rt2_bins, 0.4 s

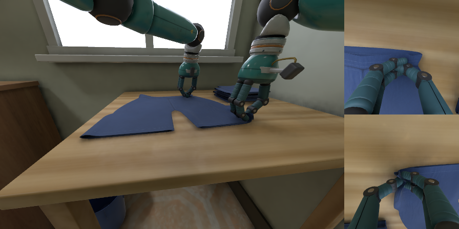R 511 -109 786, -1 5 -100, -41 91 5, 0, tips 0 -5 141, 12 7 144, -12 8 144. L 722 78 784, 19 10 -98, 40 -92 -2, 0, tips 0 -8 136, 12 4 141, -12 4 141. Base. Head 13 23. Camera 181 21 908, 90 21 -38, 23 -97 0

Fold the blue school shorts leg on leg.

0 128 129 132 128 128 128 254 128 128 128 128 128 128 128 128 128 127 129 131 128 128 128 255 128 125 127 128 132 127 128 131 127 128 128 128 128 128
